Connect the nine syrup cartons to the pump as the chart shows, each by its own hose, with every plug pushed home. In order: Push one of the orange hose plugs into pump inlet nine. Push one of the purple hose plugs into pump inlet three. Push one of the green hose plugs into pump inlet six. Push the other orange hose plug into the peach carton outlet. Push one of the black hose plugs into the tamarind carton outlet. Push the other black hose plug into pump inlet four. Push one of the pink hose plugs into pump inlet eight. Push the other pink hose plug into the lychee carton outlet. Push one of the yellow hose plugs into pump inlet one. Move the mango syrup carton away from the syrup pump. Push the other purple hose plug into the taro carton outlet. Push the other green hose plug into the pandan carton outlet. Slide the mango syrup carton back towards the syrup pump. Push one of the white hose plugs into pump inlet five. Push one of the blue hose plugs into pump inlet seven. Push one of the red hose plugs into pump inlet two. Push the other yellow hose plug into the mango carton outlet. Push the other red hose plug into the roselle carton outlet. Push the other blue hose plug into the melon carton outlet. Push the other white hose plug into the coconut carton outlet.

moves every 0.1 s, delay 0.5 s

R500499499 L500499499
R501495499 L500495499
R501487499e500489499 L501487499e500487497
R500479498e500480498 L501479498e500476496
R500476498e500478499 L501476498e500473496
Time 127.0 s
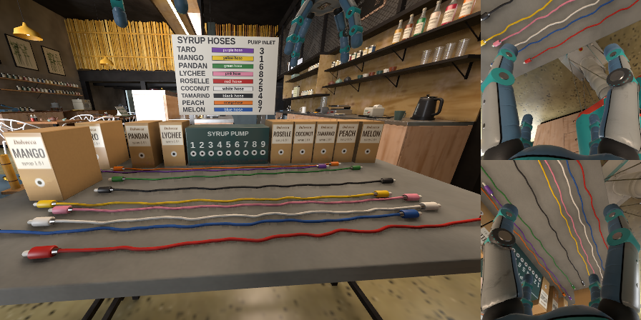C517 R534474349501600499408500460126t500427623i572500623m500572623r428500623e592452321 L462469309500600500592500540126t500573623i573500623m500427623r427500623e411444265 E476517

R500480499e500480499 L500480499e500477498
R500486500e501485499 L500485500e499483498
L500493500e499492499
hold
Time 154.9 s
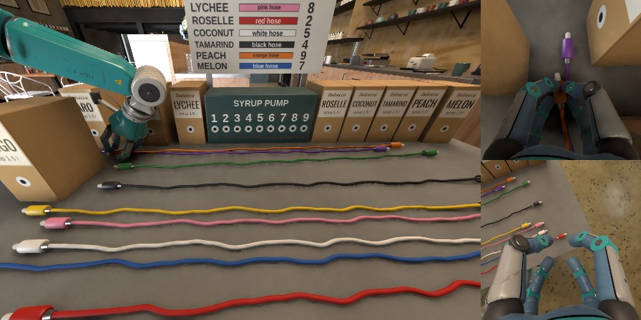C531 R637482267522581554543541420032t500477623i523500623m500523623r477500623e622444166 L411555359436576502448454572017t500510623i512500624m500479623r481500622e389483323 E528531

L499499499t500484488i474500483m500526486r523500487
L500496498t500491494i483500490m500518491r515500492
L500493496i484500491
L500486494t500492495i482500490m500519491r516500492
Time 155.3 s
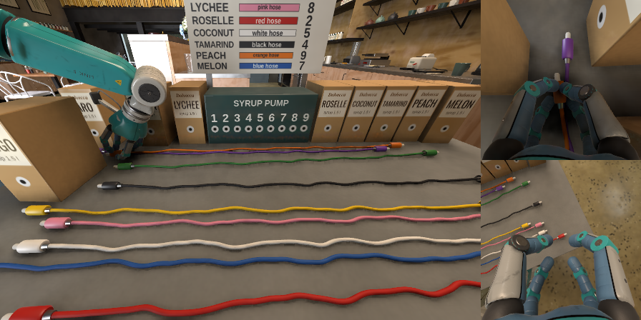C531 R637482267522581554543541420032t500477623i523500623m500523623r477500623e622444166 L411555359435576502448454572013t500506623i511500623m500479623r481500622e389483323 E528531

L500479491t500491494i481500488m500520489r517500491
L500474489t500490494i480500487m500521489r518500490
L500473489t500489493i479500485m500522487r519500489
L499482492t500489492i478500484m500523486r520500488
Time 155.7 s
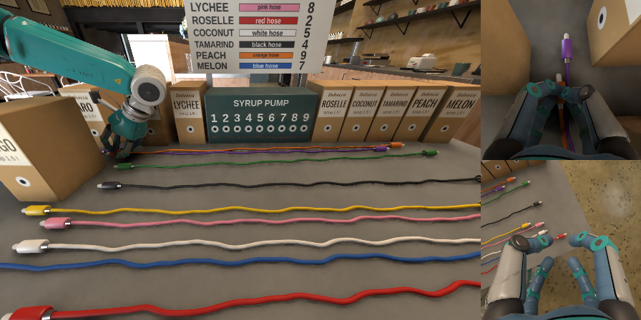C531 R637482267522581554543541420032t500477623i523500623m500523623r477500623e622444166 L411555358436576502448454573006t500502620i508500621m500482622r484500621e389482323 E528531

L498493495t500488491i477500483m500524485r522500487
Li476500482m500525485r523500486
Lt500487490i475500481m500526484r524500485
L500496498i475500480m500527483r525500484
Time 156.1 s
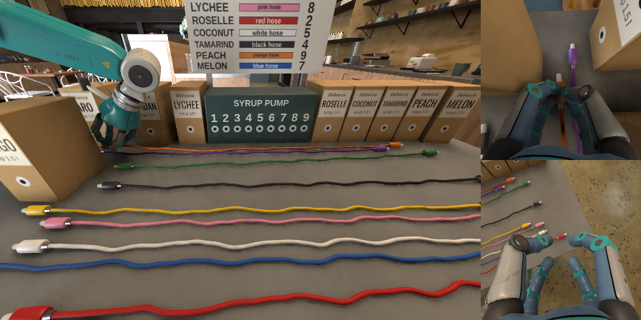C531 R637482267522581554543541420032t500477623i523500623m500523623r477500623e622444166 L412545354436577503448454573006t500502620i507500622m500482622r484500621e385477322 E528531

L504486498501504500500t500486490i474500479m500528482r526500483
L510473498501508500500t500485489i473500478m500529481r526500482e502482502
Re500500499 L517463499502511500500t500485488i472500477m500530480r527500481e506471504
L522458500502513501500t500484488i471500476m500531479r528500480e510467505
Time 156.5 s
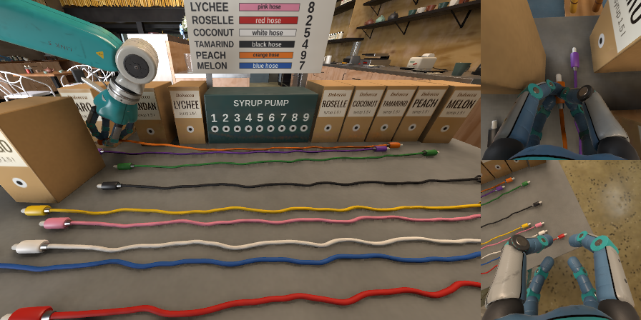C531 R637482267522581554543541420032t500477623i523500623m500523623r477500623e622444166 L411543353436576502448454573005t500501620i507500622m500482622r484500621e385476321 E528531

L527459500501515501500t500484487i470500475m500532478r529500479e513469506
L531461501502515501500t500483486i469500473m500533476r530500478e517470507
L536467501502515501500t500483485i469500472m500534475r531500477e524471509
L541472501502516500500t500482485i468500471m500535474r531500476e528472509
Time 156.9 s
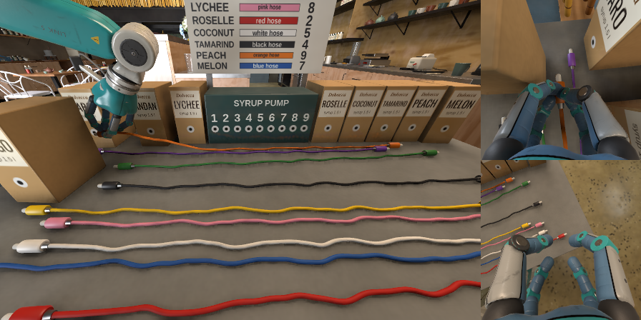C531 R637482267522581554543541420032t500477623i523500623m500523623r477500623e622444166 L416533353436576510456453577005t500501620i507500622m500482622r485500621e386469322 E528531

L544478501502515500500t500482484i467500469m500536472r532500474e534472509
L546484501502515500500t500481484i467500468r533500473e539474509
L548489502502514500500i466500468m500537471e541482509
L548492502502514500500e539490508
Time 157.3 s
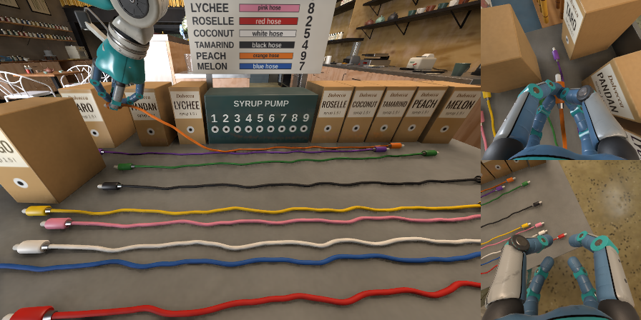C531 R637482267522581554543541420032t500477623i523500623m500523623r477500623e622444166 L427519354438575525473450582004t500500619i507500622m500482622r485500621e391459324 E528531

L548495501502514500500e537496507
L548496501502514499500
L549499502502514499500
L548501502502514500500
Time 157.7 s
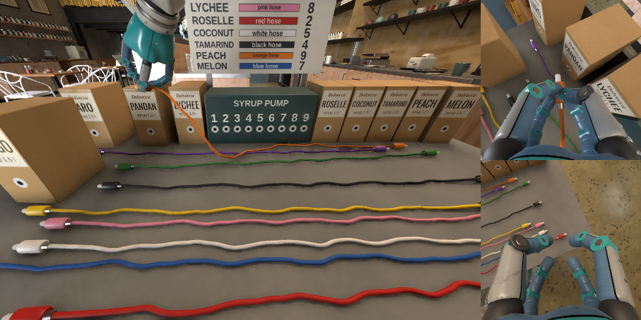C531 R637482267522581554543541420032t500477623i523500623m500523623r477500623e622444166 L447511355446573541493448585004t500500619i507500622m500482622r485500622e406447328 E528531

L548504502502515499500
L547507501502515499500
L546509501502514499500t500480482i465500465m500538468r534500470
L546511502502514499500
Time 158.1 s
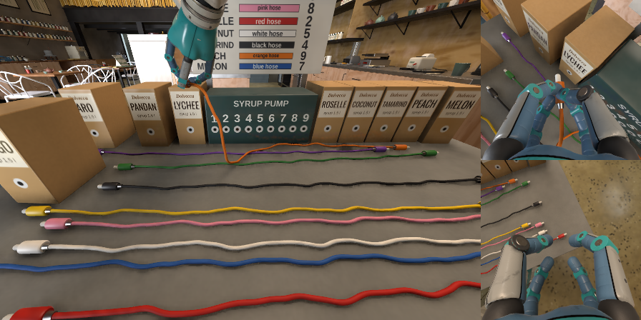C531 R637482267522581554543541420032t500477623i523500623m500523623r477500623e622444166 L471510356457572555513445583004t500500619i507500622m500482622r485500622e426445332 E528531

L546513502502514499500e531509496
L546513502502514499500t500479481i464500463m500540466r536500468
L546513502502514498500
L544516501502515498500
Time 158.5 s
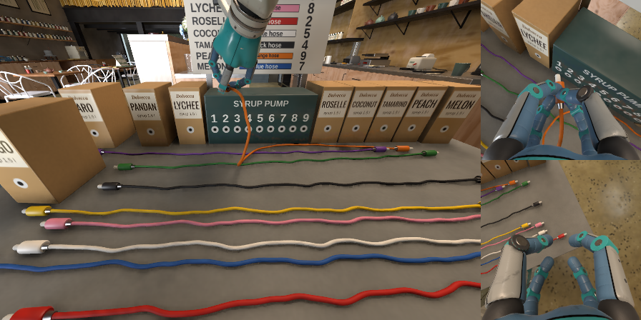C531 R637482267522581554543541420032t500477623i523500623m500523623r477500623e622444166 L490513357469571564528443577004t500500619i507500622m500482622r485500622e438447333 E528531

L543520501502515499500
L543523502502515499500
L542526502501515498500r535500468
L538529502501515498500
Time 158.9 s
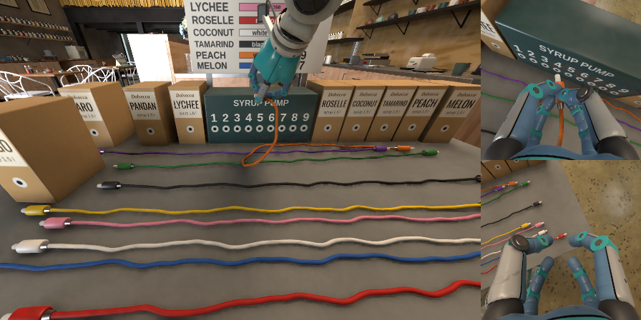C531 R637482267522581554543541420032t500477623i523500623m500523623r477500623e622444166 L511519359484569570543441568004t500499619i507500622m500482623r485500621e452451331 E528531

L530528506501512498500
L522525510501509498500
L511521515501505499500
L503516518
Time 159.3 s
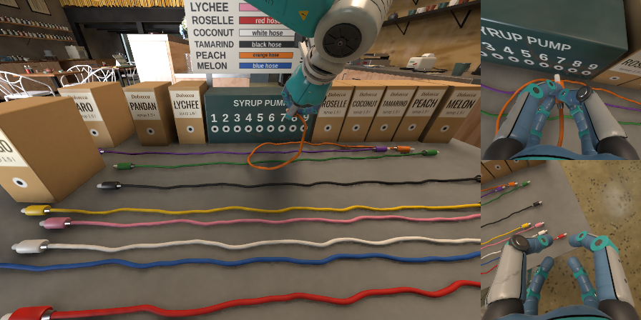C531 R637482267522581554543541420032t500477623i523500623m500523623r477500623e622444166 L531528360501568574556438556004t500499618i507500621m500482623r486500621e464460328 E528531

L500508512t500482484i466500467m500538469r533500472
Lt500487489i471500476m500532478r527500480
Lt500487490i472500477m500531479r526500481
hold
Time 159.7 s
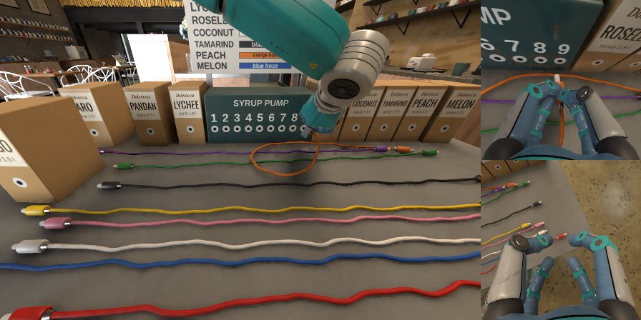C531 R637482267522581554543541420032t500477623i523500623m500523623r477500623e622444166 L544542364515566573563436545004t500499618i507500621m500481623r486500621e471472324 E528531

hold
hold
Lt500487489
hold
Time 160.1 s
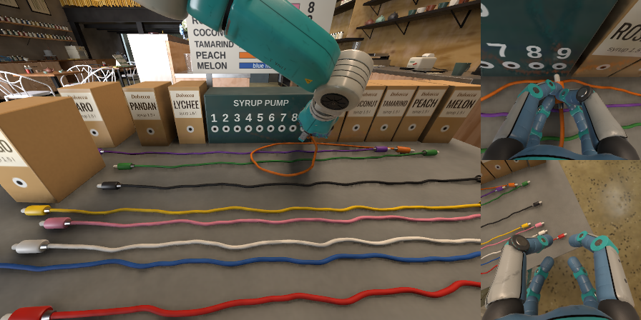C531 R637482267522581554543541420032t500477623i523500623m500523623r477500623e622444166 L544545367515566573563436545004t500499618i507500622m500481623r486500622e472475324 E528531

hold
L500498502500503500500
L501497504500505500500
L500497505500504500500
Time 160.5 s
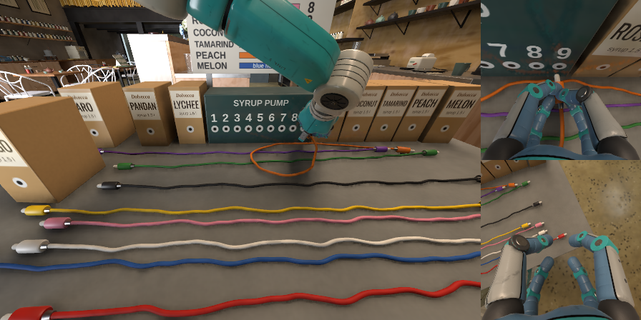C531 R637482267522581554543541420032t500477623i523500623m500523623r477500623e622444166 L544545367515566573563436545004t500499619i507500622m500482623r486500622e472475324 E528531

L500497506500503500500
L500498507500502500500
L500498507
L499498507
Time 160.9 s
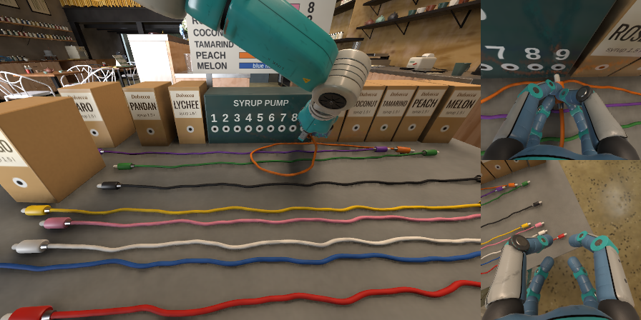C531 R637482267522581554543541420032t500477623i523500623m500523623r477500623e622444166 L544545368517566573564436543004t500499619i507500622m500482623r486500622e471475324 E528531

L499498509
L499498512t500484487i469500473m500535475r530500477
L499498512t500482484i466500468m500538470r533500473
L498498511t500480481i464500463m500540466r535500468
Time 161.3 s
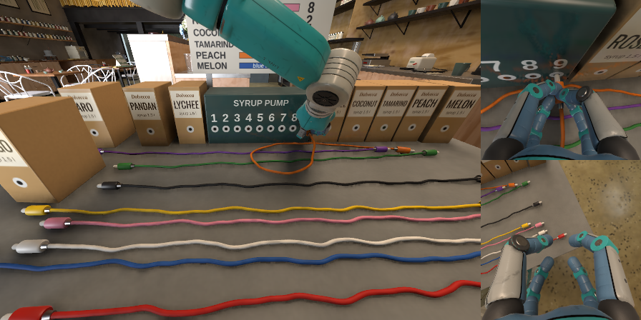C531 R637482267522581554543541420032t500477623i523500623m500523623r477500623e622444166 L545544371520566572566436541004t500499619i507500622m500481623r486500622e470475325 E528531

hold
hold
L498498505t500481482i464500464r535500469
L498499504t500489490i472500476m500533477r528500479
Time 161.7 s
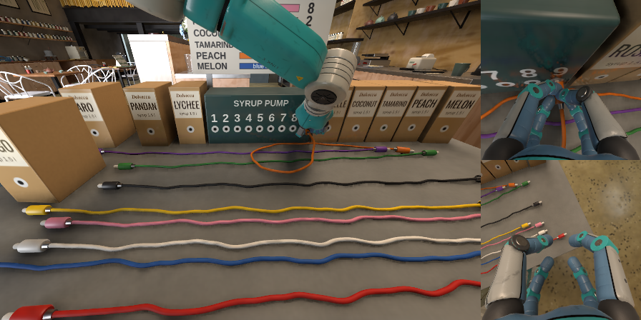C531 R637482267522581554543541420032t500477623i523500623m500523623r477500623e622444166 L545544373520567571566437541004t500499618i507500622m500481623r486500621e470475325 E528531

L499499502t500506500i493500493m500516492r511500494
L499499501t500519504i510500501m500501500r497500501e501498499
L499499500t500519505i512500502m500499501r495500502e502497499
L499499499r494500502
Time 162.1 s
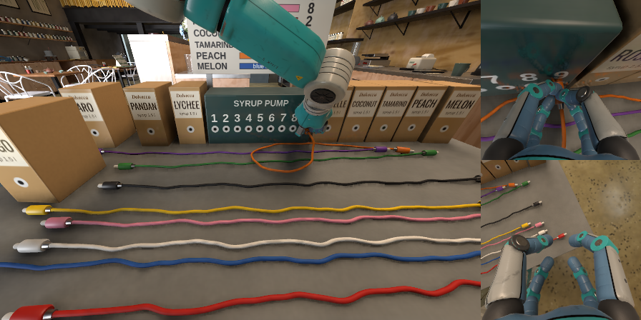C531 R637482267522581554543541420032t500477623i523500623m500523623r477500623e622444166 L545544374520567571566437541004t500499618i507500622m500481623r486500621e470476325 E528531

L500499496m500501500
L500498492i504500501r497500501
L500495486t500501500
L500491481r501500500
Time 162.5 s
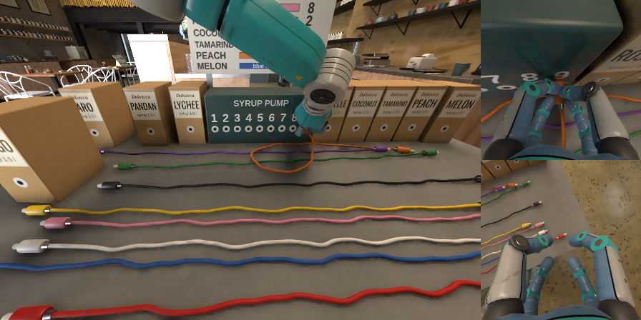C531 R637482267522581554543541420032t500477623i523500623m500523623r477500623e622444166 L545544374520566572566436541020t500513621i513500622m500480623r483500622e470475325 E528531

L500485476
L500481475
L500485484
L500494494
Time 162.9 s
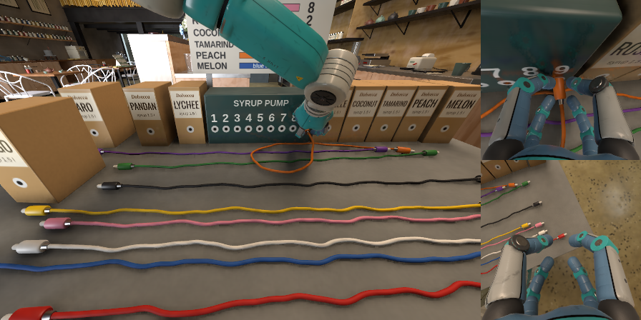C531 R637482267522581554543541420032t500477623i523500623m500523623r477500623e622444166 L544544372520567572566436541025t500519623i519500623m500480624r479500624e470474325 E528531

hold
hold
L500486499
L500473499
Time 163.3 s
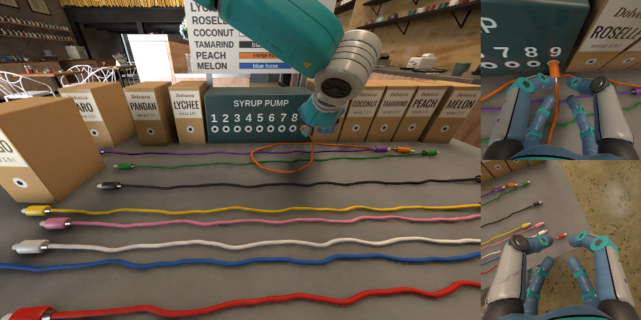C531 R637482267522581554543541420032t500477623i523500623m500523623r477500623e622444166 L545538362520566572566436540025t500519623i519500623m500481623r480500624e469469326 E528531

L499462499
L499456499
L500452500e493469499
L500453500
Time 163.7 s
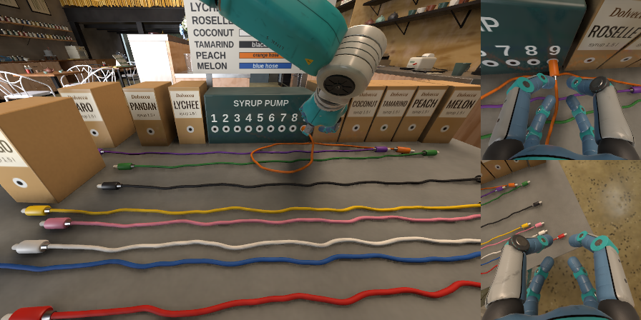C531 R637482267522581554543541420032t500477623i523500623m500523623r477500623e622444166 L545536362520566572566436541025t500519623i519500623m500481623r480500624e469467326 E528531

L499459499
L499468499
L500482499
L500493499
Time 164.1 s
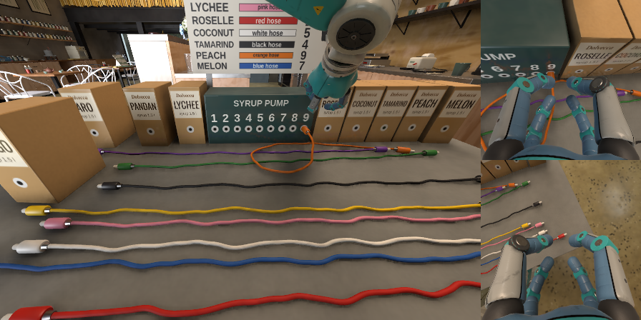C531 R637482267522581554543541420032t500477623i523500623m500523623r477500623e622444166 L545521362520566572566436541025t500519623i519500623m500481623r480500624e467460326 E528531

hold
hold
B500500504
B501500516
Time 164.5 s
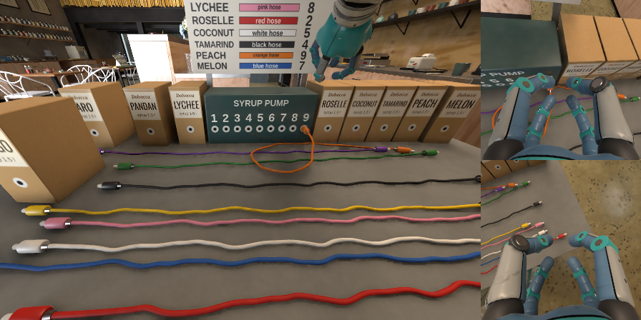C531 R637482267522581554543541420032t500477623i523500623m500523623r477500623e622444166 L545506362520566572566436540025t500519623i519500623m500481623r480500624e465449326 E528531

B502500534
R499498501 L498499500 B502501549
R499499502 B502502558
L499499501 B503504563
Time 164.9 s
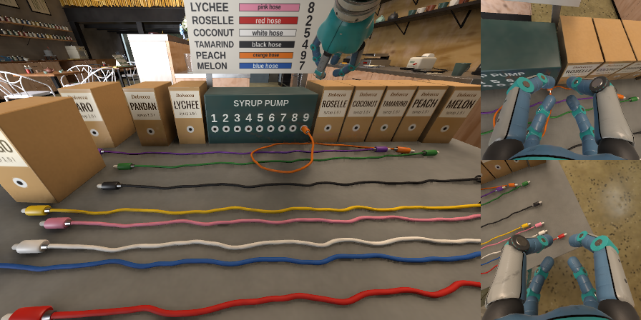C531 R637482267522581554543541420032t500477623i523500623m500523623r477500623e622444166 L545506362520566572566436541025t500519623i519500623m500481623r480500624e464448325 E528531

R499499500 B503506563
B503508555
R500498499 B503510543
B501512526
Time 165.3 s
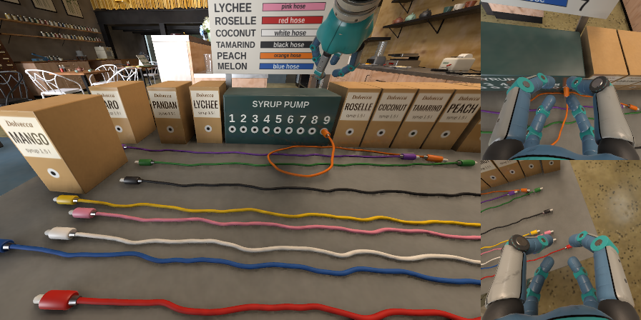C531 R636482267522581554543541420032t500477623i523500623m500523623r477500623e621444163 L544506362520566572566436541025t500519623i519500623m500481623r480500624e467448326 E528531

B499514509
R500497495 L501497496 B497515510
B493515523
R498498500 L498498499 B489515542
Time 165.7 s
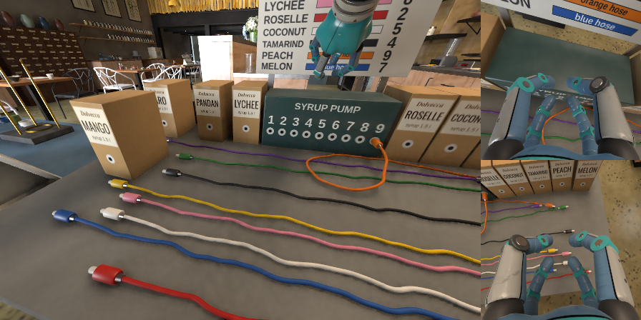C531 R636482267522581554543541420032t500477623i523500623m500523623r477500623e621444163 L544506362520566572566436541025t500519623i519500623m500481623r480500624e466449326 E528531

R498499501 L497498500 B487515563
B485515577
R500500502 L499500502 B484517585
B485518589
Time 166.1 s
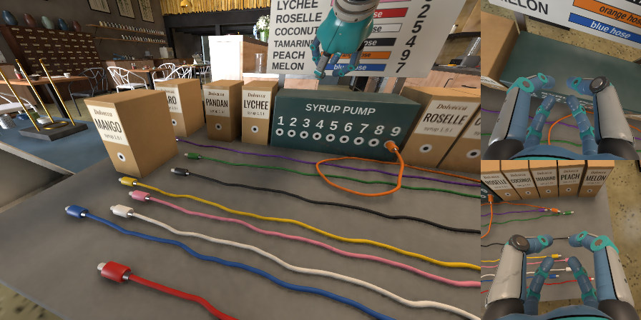C531 R637482266522581554543541420032t500477623i523500623m500523623r477500623e622444165 L545506361520566572566436541025t500519623i519500623m500481623r480500624e464448325 E528531

R499498500 B486520586
B487522576
R500498499 B490524564
B494526548
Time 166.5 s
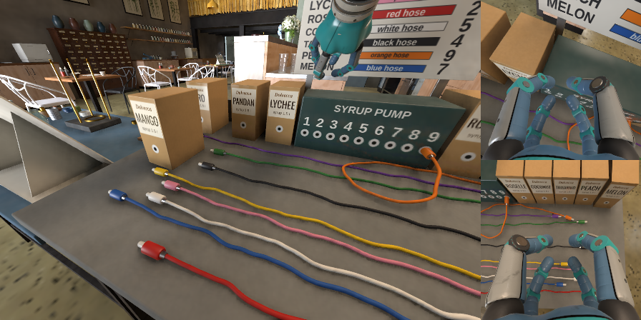C531 R636482267522581554543541420032t500477623i523500623m500523623r477500623e621444164 L544506362520566572566436541025t500519623i519500623m500481623r480500624e467448327 E528531

R500499500 L501499500
R501499499
hold
R499497496 L500497497
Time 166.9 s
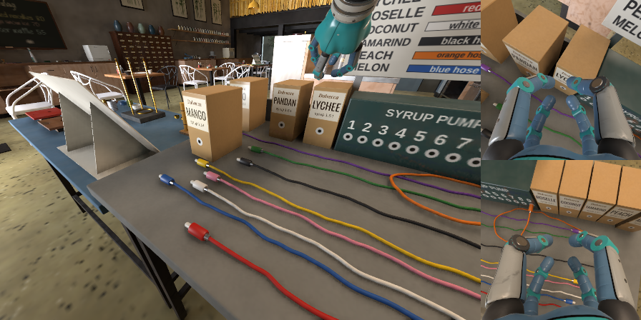C531 R636482267522581554543541420032t500477623i523500623m500523623r477500623e622444165 L544506362520566572566436541025t500519623i519500623m500481623r480500624e466448327 E528531

R499498498
hold
hold
hold
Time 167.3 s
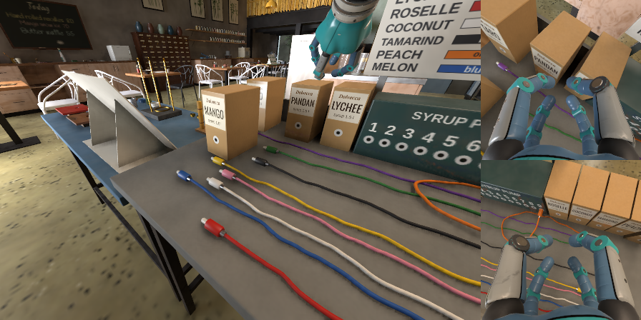C531 R636482267522581554543541420032t500477623i523500623m500523623r477500623e622444166 L544506362520566572566436541025t500519623i519500623m500481623r480500624e464448325 E528531

hold
hold
B500500500 E494500
E473498
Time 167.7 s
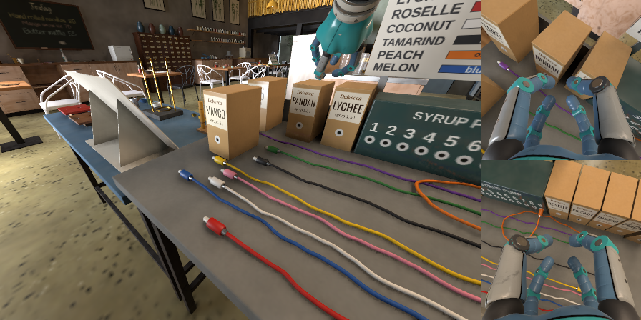C531 R636482267522581554543541420032t500477623i523500623m500523623r477500623e622444165 L544506362520567572566437541025t500519623i519500623m500481623r480500624e464448325 E528531

R497498497 E441495
R502499495500501500500 L505499497500501500500 E408492
R503500495 L507500499 E383491
R500498496 E373490
